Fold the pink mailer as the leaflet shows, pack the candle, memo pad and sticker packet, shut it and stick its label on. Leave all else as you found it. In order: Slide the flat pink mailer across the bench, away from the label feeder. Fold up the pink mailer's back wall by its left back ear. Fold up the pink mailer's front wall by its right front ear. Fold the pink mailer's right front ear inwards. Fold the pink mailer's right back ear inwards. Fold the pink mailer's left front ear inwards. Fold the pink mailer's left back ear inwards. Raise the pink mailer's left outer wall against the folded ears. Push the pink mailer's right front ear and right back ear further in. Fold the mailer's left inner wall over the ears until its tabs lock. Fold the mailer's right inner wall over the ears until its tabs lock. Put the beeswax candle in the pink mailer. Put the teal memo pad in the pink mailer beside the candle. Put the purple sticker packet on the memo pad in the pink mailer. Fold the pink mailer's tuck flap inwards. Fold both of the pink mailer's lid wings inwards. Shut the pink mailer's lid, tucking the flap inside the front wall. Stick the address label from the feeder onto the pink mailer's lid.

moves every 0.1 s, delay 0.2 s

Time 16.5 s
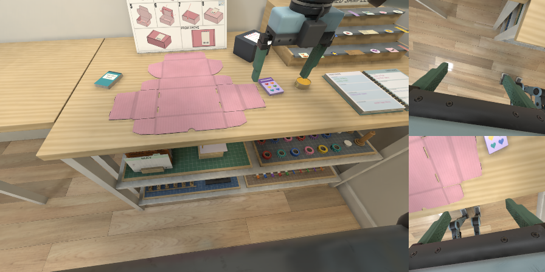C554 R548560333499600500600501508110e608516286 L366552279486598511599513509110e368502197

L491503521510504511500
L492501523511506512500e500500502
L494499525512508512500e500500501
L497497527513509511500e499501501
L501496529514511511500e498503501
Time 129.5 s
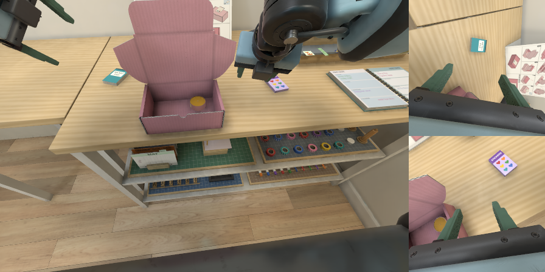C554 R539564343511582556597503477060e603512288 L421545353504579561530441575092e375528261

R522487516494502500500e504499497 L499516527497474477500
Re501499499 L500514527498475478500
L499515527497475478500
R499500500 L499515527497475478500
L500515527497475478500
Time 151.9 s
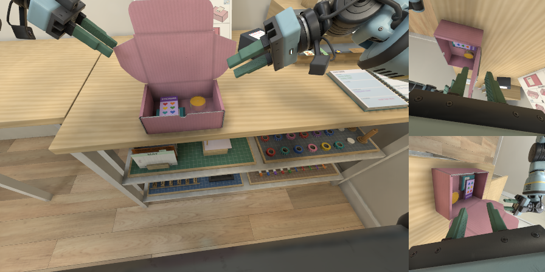C554 R520554335413550503453421462039e621543282 L447550353568573505492501600034e395537280

R509488511470511509500
R508489511469510508500e499498501
R507489512469509508500
R506487512469508508500
R506488512469507507500
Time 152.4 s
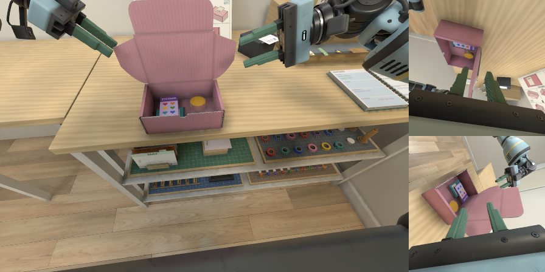C554 R526548341406534499466408522039e622544281 L447550353568573505492501600034e395537280

R505488512469506507500
R502488513468505506500
R500489513467503505500
R499488513467502504500
R498488513467501504500
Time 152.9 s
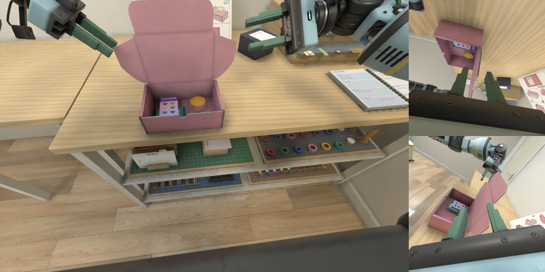C554 R528541348402518495484435574039e619544284 L447550353568573505492501600034e395537280

R498487514467501504500
R498488514469501504500e486495509
R493491513474501504500e485495510
R486495511481501503500
R477499510489501501500
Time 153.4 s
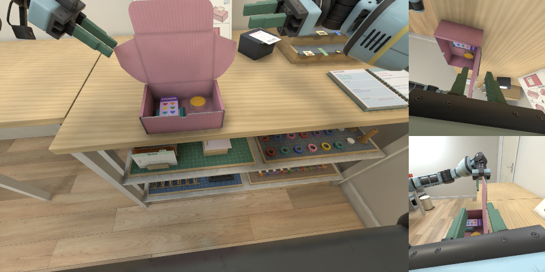C554 R527535355401504490490488599039e611542290 L447550353568573505492501600034e395537280

R473502508
R481502504
R494501501500500501500
hold
R501500500500500500500
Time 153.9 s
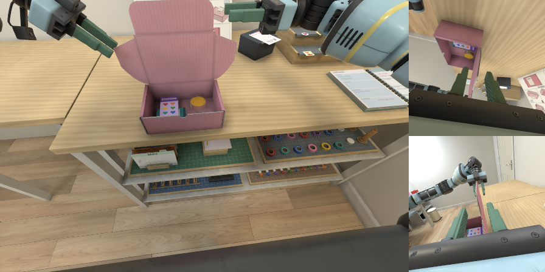C554 R517535359400500491491502600039e603542295 L447550353568573505492501600034e396537280

R498500500 L501501500
R489500499 L507509503
R480500498 L515518505
R478500497 L518522505
R480500497 L516520505
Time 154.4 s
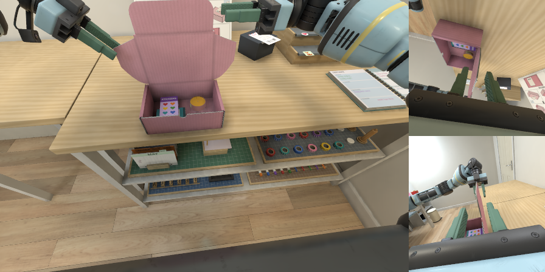C554 R514535359400500491491502600039e602542295 L449553354568573505492501600034e396538281

R484500498 L513515503
R488500498500500500461 L510511502500500500466
R494500499
R498500500 L501501500
L500500500
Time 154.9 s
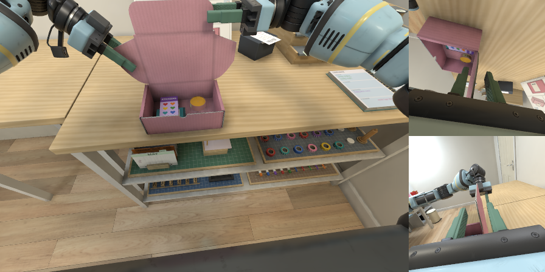C554 R505535358400500490490502600039e597542297 L456561356568573504492501600025e399543282

hold
hold
hold
hold
hold
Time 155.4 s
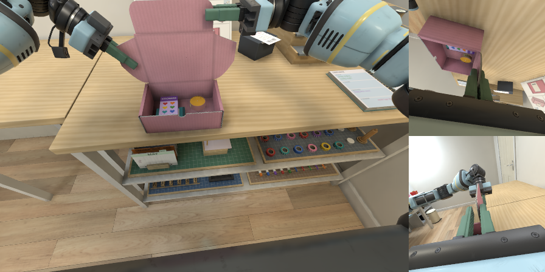C554 R505535358400500491491502600006e597542297 L456561356568573504492501600002e399543283

hold
R501500497502498500500
R501501495511498501500
R501502492521498502500
R501503490526498503500
